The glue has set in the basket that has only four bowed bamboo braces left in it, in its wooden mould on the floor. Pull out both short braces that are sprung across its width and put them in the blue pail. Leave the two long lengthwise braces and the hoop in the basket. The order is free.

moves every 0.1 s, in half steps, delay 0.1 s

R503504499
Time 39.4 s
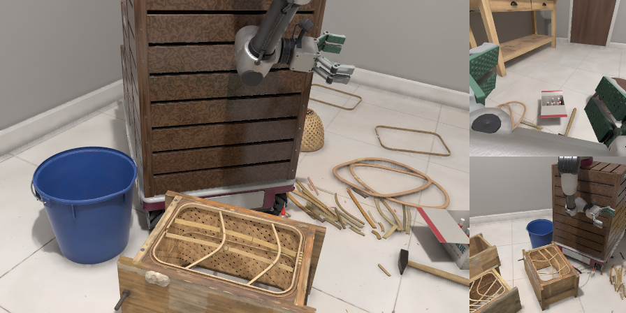C531 R581579506600507506504532405112

R503506499499500502460
R506510494497496510460
R511516487493492517460
R513526479490486526460
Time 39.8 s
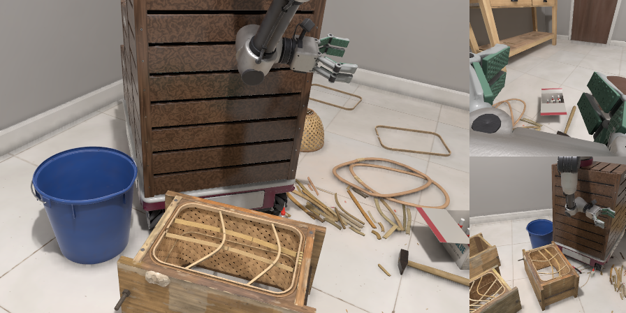C531 R582581505599513508504530405074

R515532473485482535460
R515536467480478542460
R511536464478474543460
R511536459478472543460
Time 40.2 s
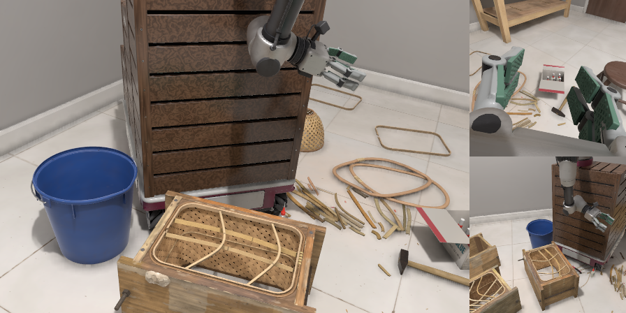C531 R584586500592535517510521403058

R507534458476472543477
R506532456472472542500
R504530453470470541500
R502530453471468539500
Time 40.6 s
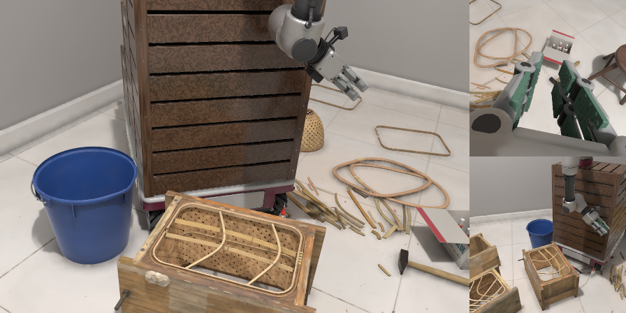C531 R585592492574562525526508404023

R501528452470468537500
R499528451468466534500
R497526451469466532500
R496528455468466528500
